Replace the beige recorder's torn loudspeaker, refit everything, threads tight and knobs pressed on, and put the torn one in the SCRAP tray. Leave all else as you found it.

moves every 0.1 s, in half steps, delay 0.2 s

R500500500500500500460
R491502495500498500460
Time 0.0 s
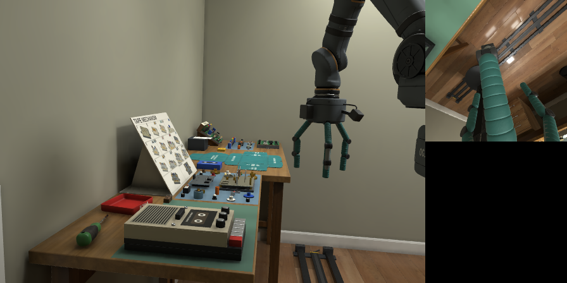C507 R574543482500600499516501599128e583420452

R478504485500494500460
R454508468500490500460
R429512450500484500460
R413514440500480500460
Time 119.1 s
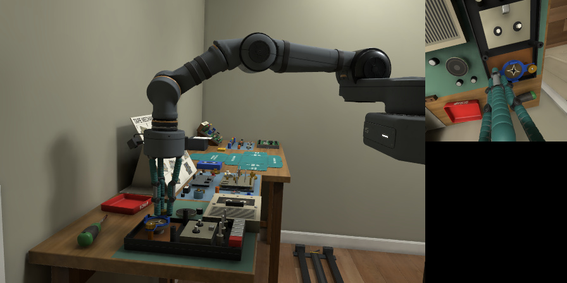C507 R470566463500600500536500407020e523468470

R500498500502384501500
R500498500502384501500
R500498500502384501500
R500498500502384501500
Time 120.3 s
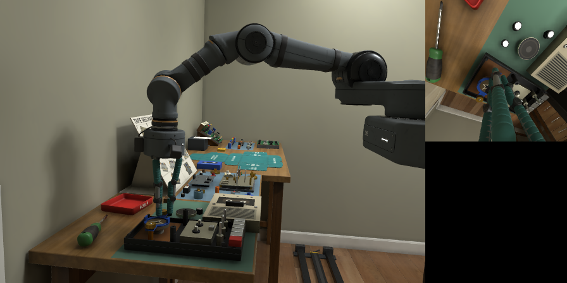C507 R470566463500600500529500596020e521463469

R500498500502382501500
R500498500502382501500
R500498500502384501500
R499498502502384501500e500500500
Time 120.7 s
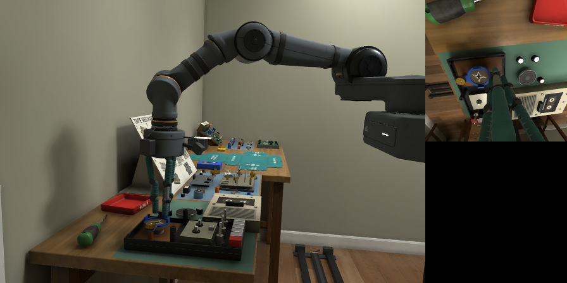C507 R470566463500600500443500582020e520462469

R499498502502382501500
R500498500502382501500
R500498500502384501500
R500498500502392501500
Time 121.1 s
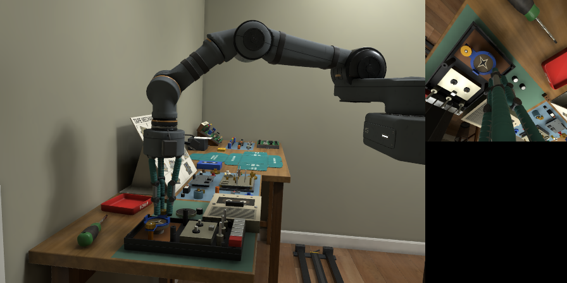C507 R470565463500600499400500508020e520461469

R500498500502432501500
R500498500502476501500
hold
hold
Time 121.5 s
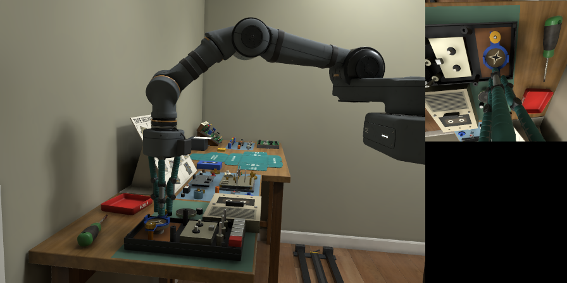C507 R470565463501600499415500447020e519460469

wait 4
R500496500500500500510
R500496500500508500508
R500498500500550500500e508506503
R500502500500594500500
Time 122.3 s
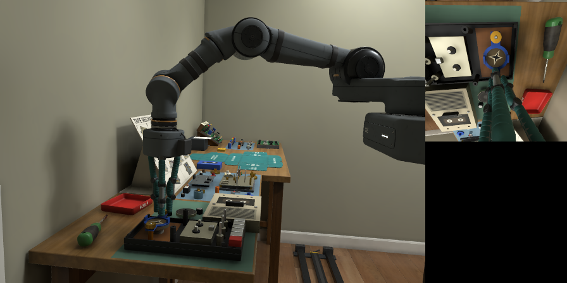C507 R470565463501600499415500447022e519459469

R500502500500612500500
R500500500500616500500
R500500500500618500500
R502500501498618499500e507506505
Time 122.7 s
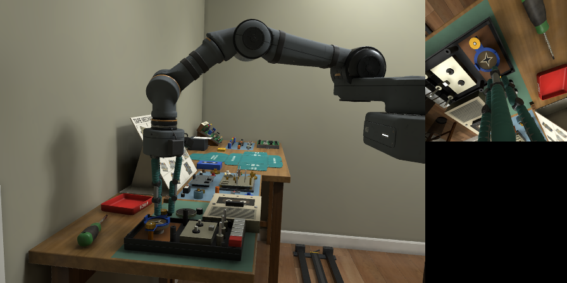C507 R470565463500600500400500503028e519460469

R500500500498616499500
R500500500500616500500
R500500500500618500500
R500500500499618502500e509508503
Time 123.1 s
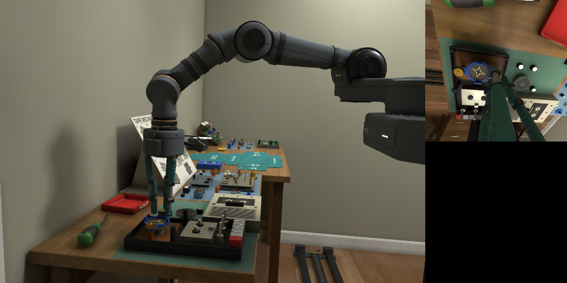C507 R470565463500600500439501580028e520461469

R500500500499616502500
R502500501498616499500
R500500500498618499500
R498500499499618502500
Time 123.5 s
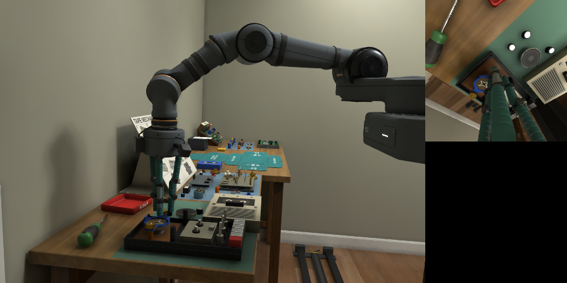C507 R470565463500600500524500597028e521463469

R500500500499616502500e506512502
R500500500498616499500
R500500500498616499500
R500500500500616500500
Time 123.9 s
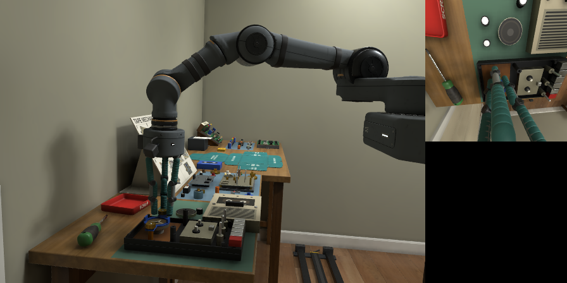C507 R470565463500600500591500542028e522464470

R500500500500618500500
R500500500500618500500
R500500500500616500500
R500500500499608502484e509518503
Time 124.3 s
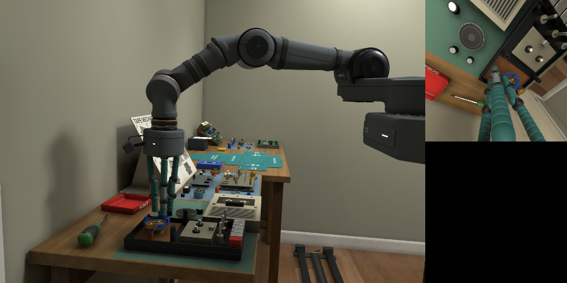C507 R470565463500600500590500456028e522465470

R500500500499568502500
R502500501500514500500
R500500500500452500500
R500500500500406500500
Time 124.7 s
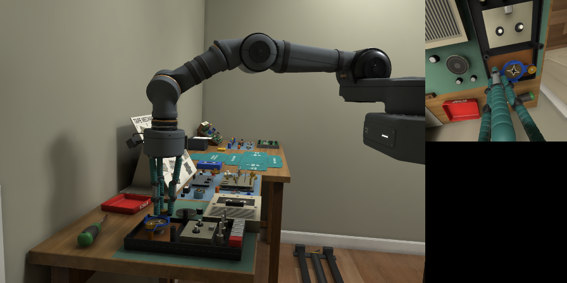C507 R470565463500600500537500407021e523468470

R500500500500386500500
R500500500503384499500
R500500500502384501500e494494498
R500500500502384501500
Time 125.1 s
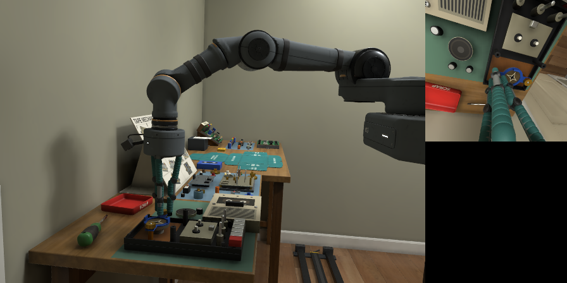C507 R470565463500600499582500443020e523466470

R500500500500382500500
R500500500500382500500e496496499
R500500500502384501500
R500500500502384501500
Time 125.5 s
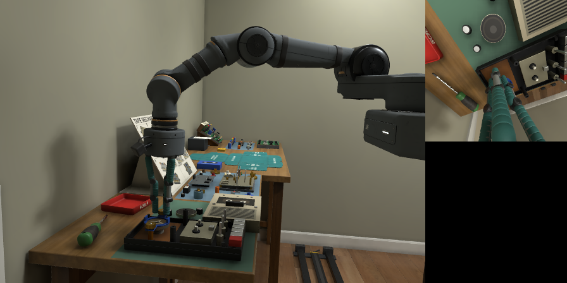C507 R470565463500600500596500527020e521464470

R500500500502382501500
R500500500502382501500
R500500500503384499500e499498497
R500500500503384499500
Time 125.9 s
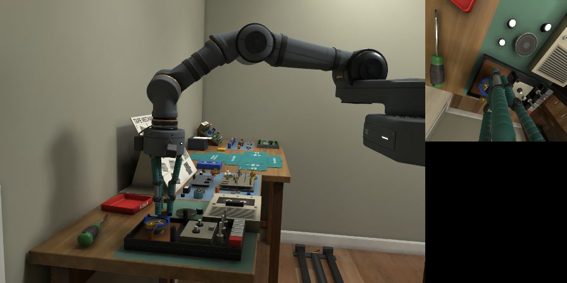C507 R470565463500600499539501592020e521462470

R500500500502382501500
R500500500502382501500
R500500500502384501500e501498498
R500500500502384501500
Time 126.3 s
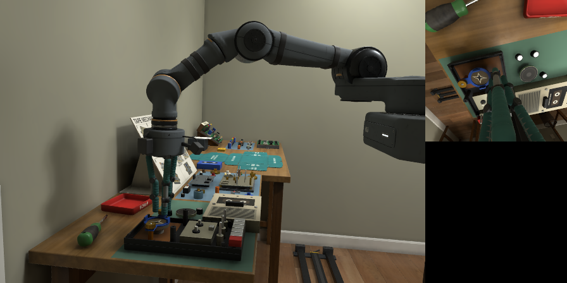C507 R470565463500600500453500588020e520461469

R500500500502382501500
R500500500503382499500
R500500500502384501500
R500500500502392501500
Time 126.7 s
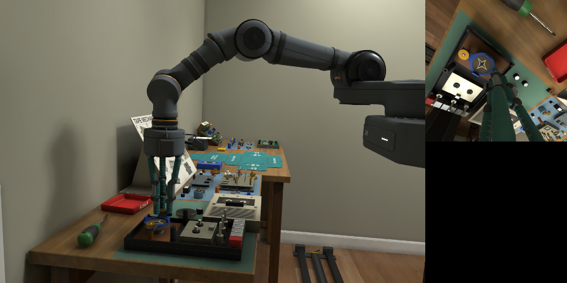C507 R470565463500600499402500519020e520460469

R500500500502432501500
R500500500502476501500
hold
R500500500500500500500
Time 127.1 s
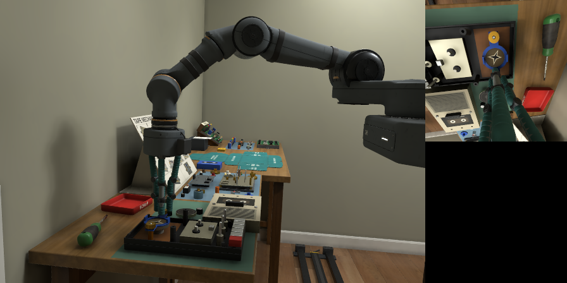C507 R470565463500600500414500449020e519459469

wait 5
R500502500
hold
hold
R500502500500500500510
R500502500500508500508
R500502500500550500500
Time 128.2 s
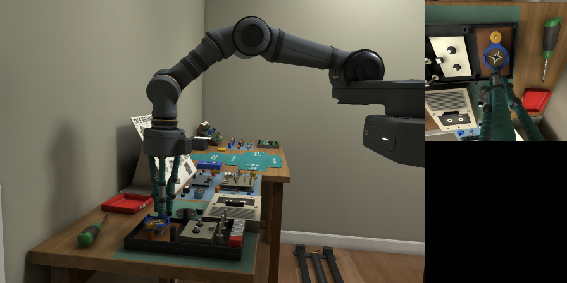C507 R470565463500600500415500447020e519459468

R500500500500594500500
R500498500498612499500
R500500500497616501500
R500500500499618502500e504506501
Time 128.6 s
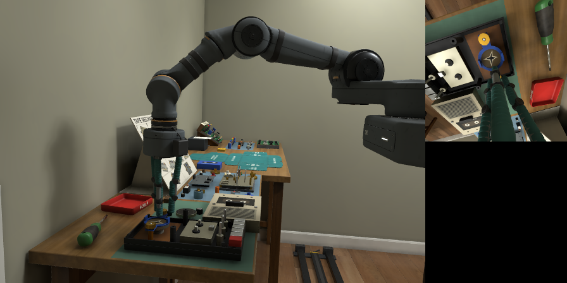C507 R470565463500600500402500481028e519459468

R500500500500618500500
R500500500498616499500
R498500499498616499500
R499500502498616499500e507506505
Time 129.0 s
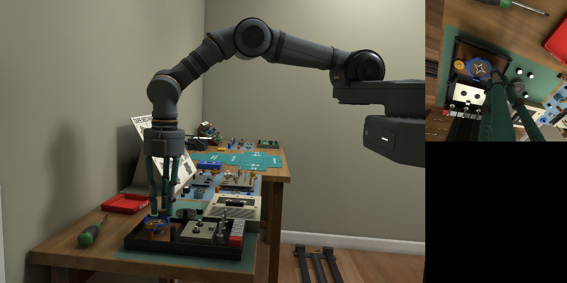C507 R470565463500600500424500565028e519460469

R500500500500616500500
R500498500500618500500
R499498497500618500500
R500502500498618499500e504508506
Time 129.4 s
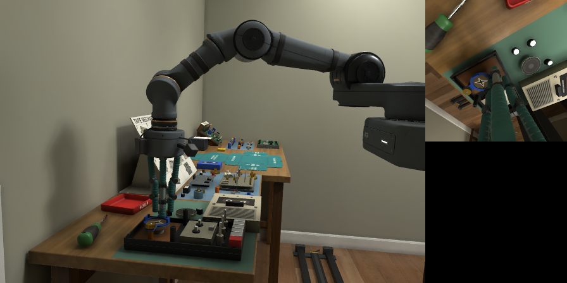C507 R470565464500600500502500600028e520461469

R500502500497616501500
R501500503499616502500
R502502501500616500500
R498500499500616500500e506508500
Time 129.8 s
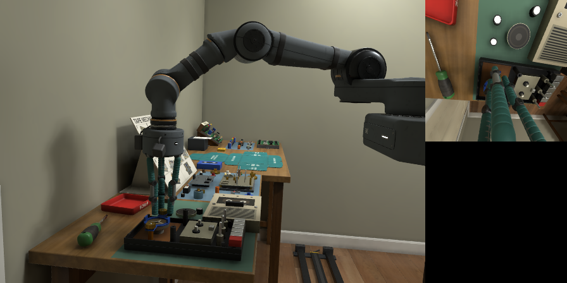C507 R469565463500600500579500561028e520462469

R499500497500618500500
R500498500498618499500
R500496500499616502500
R502502501500616500500e506510502
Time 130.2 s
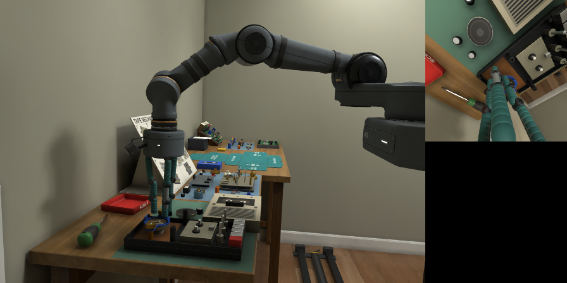C507 R470566463500600500597500477028e521463469

R500500500498608499484
R500500500498568499500
R500502500500516500500
R500500500502454501500
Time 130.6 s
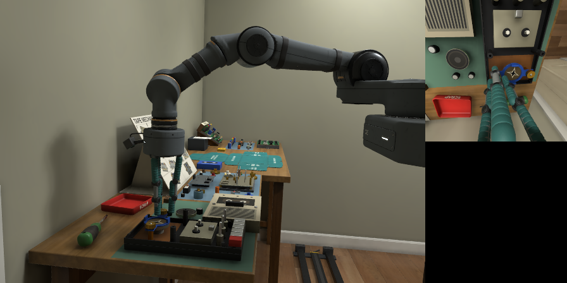C507 R470565463500600500545500411028e522464470

R500500500502406501500
R500500500500386500500
R500500500500382500500
R500500500502382501490e501498498
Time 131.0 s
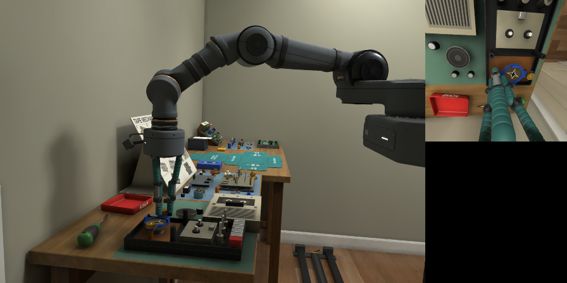C507 R470565463500600500567500426020e521464470

R500500500502384501500
R500500500502384501500
R500500500502382501500
R500500500502382501500
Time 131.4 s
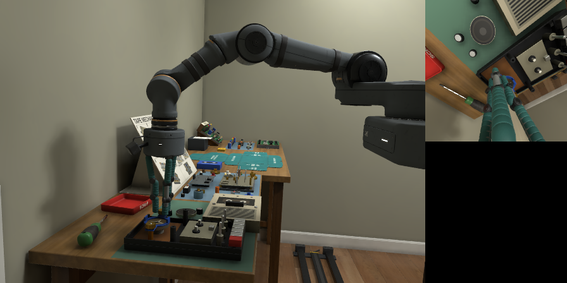C507 R470565463500600500600500505020e521463469

R500500500502384501500
R500500500502384501500e498502499
R500500500502382501500
R500500500502382501500
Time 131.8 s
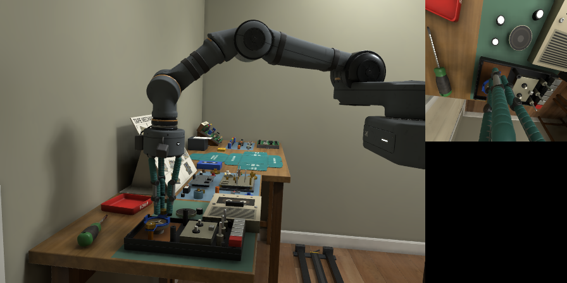C507 R470565463500600500559500581020e520461469

R500500500502384501500
R500500500502384501500
R500500500502382501500e498504499
R500500500502382501500
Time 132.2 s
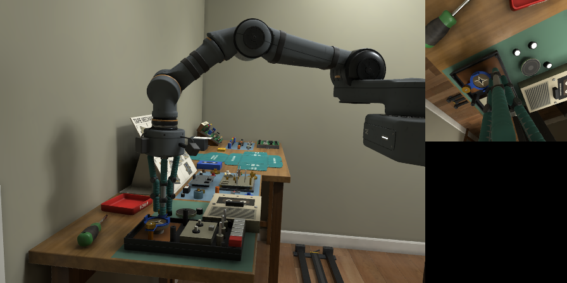C507 R470565463500600500474500597020e520460469

R500500500502382501500
R500500500502384501500
R500500500502384501500
R500500500502384501500
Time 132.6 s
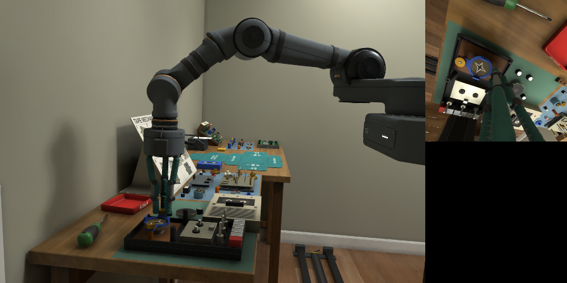C507 R470565463500600499404500530020e519459469

R500500500502390501500e501502498
R500500500502432501500
R500500500502476501500
hold
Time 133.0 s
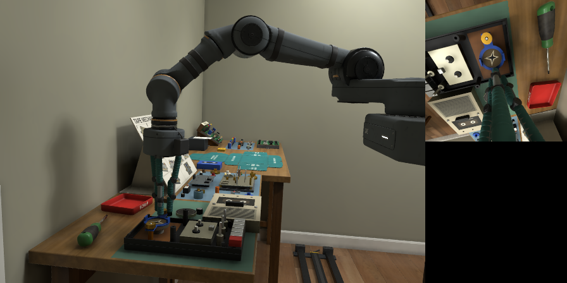C507 R470565463500600499410500456020e519459469

hold
R500500500500500500510
R500500500500508500508
R500500500500550500500
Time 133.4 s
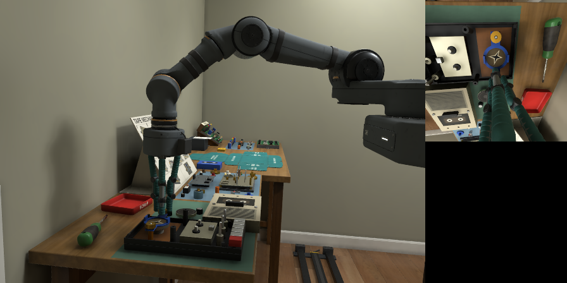C507 R470565463500600500415500447020e519459469

R500500500500594500500
R500500500500614500500
R500500500500618500500
R500500500500618500500e504510501
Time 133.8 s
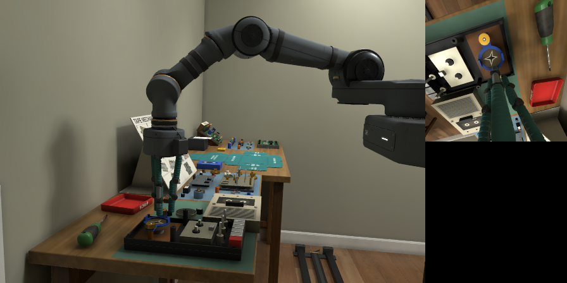C507 R470565463500600500402500481028e519459469

R500500500500616500500
R499500502498616499500
R498500499497616501500
R500500500499618502500
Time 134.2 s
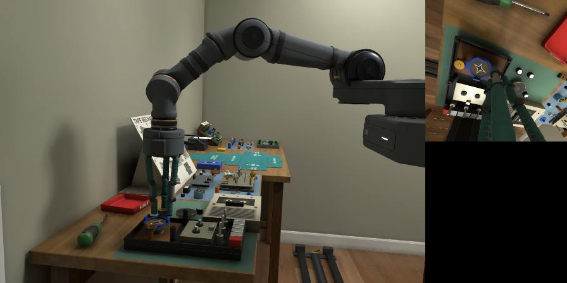C507 R470565463500600500424500564028e519460469

R502500501500618500500
R500500500498616499500e501508503
R498500499498616499500
R500500500500616500500
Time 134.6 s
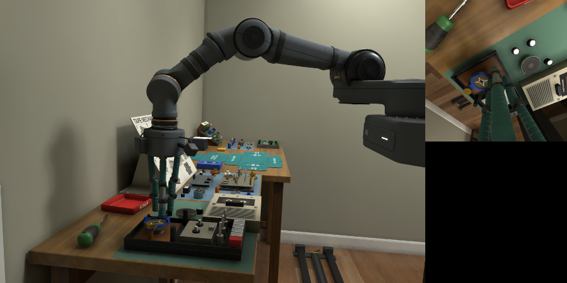C507 R470565463500600500502500600028e519460469

R500500500500618500500e504508501
R501500498499618502500
R500500500499616502500
R502500501498616499500
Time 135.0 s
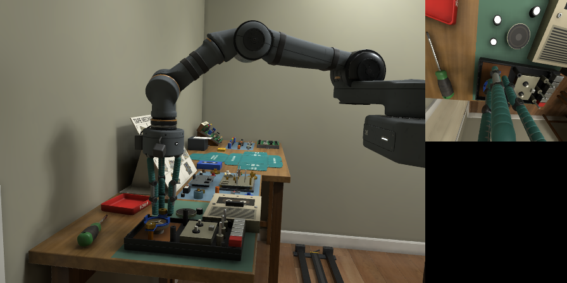C507 R470565463501600500579499561028e520462469

R500500500498616499500
R500500500500616500500e504512501
R500500500500618500500
R500500500499618502500
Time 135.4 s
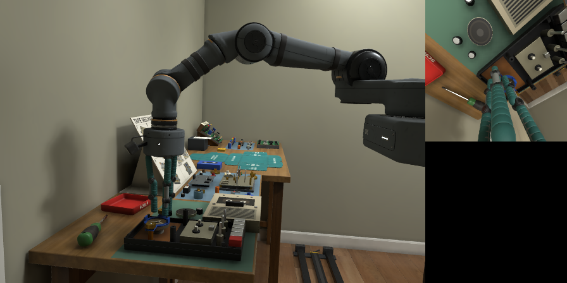C507 R470565463500600500597500477028e521462469

R500500500499608502484
R500500500500566500500
R500500500500514500500
R498500499500454500500
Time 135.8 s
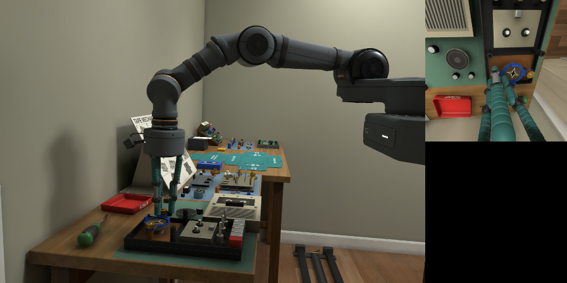C507 R470565463500600500540500408027e522464470

R500500500500406500500
R500500500500386500500e496498500
R500500500502384501500
R500500500502384501500
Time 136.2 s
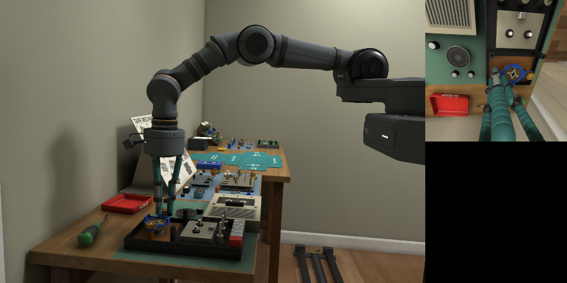C507 R470565463500600500567500426020e521463470

R500500500502382501500
R500500500502382501500
R500500500502384501500e496502499
R500500500503384499500
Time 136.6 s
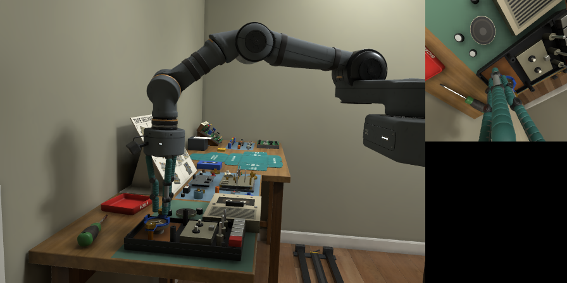C507 R470565463500600500600500506020e521462469

R500500500502382501500
R500500500502382501500
R500500500503384499500
R500500500503384499500e499502497
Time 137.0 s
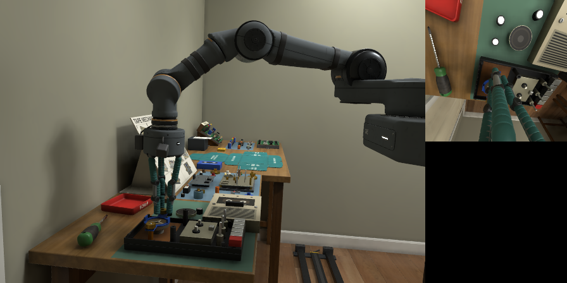C507 R470565463500600500558500581020e520461469

R500500500500382500500
R500500500500382500500
R500500500502384501500
R500500500502384501500
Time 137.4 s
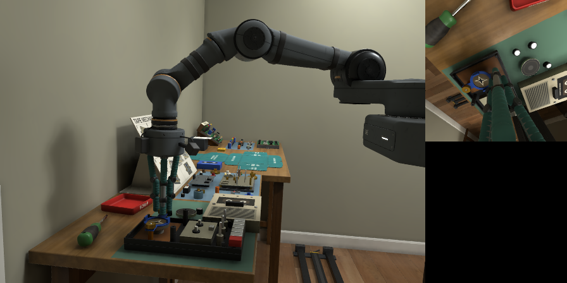C507 R470565463500600499474501596020e520460469

R500500500502384501500
R500500500502382501500e503500499
R500500500502382501500
R500500500502384501500
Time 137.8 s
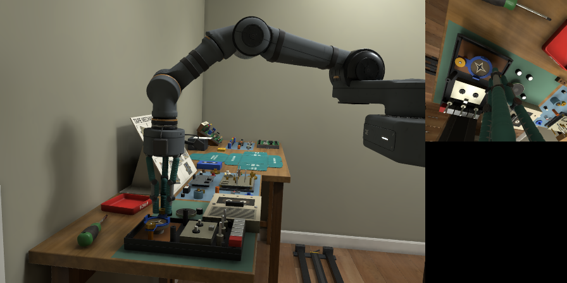C507 R470565463500600499409500541020e519459469

R500500500502392501500
R500498500502432501500
R500494500
R500492500500496500500
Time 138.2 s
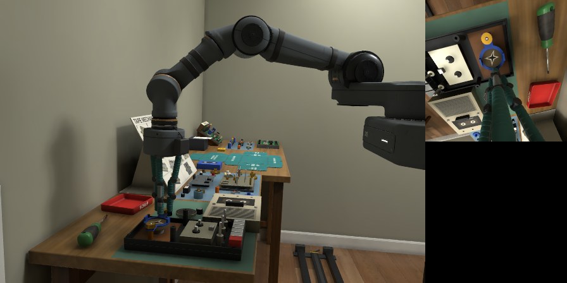C507 R470565463500600499410500456020e519458468

R500494500
R500496500
hold
hold
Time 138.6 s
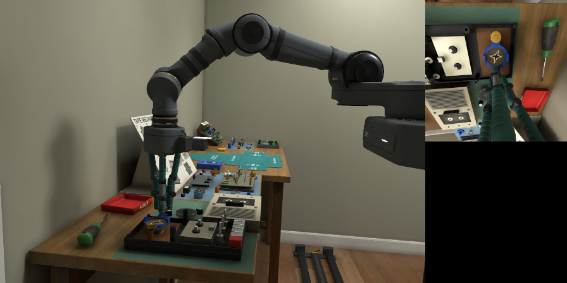C507 R470564463500600500415500447020e519457468

hold
R502480505500506500500
R509464512500518500500
R528474529500548500500
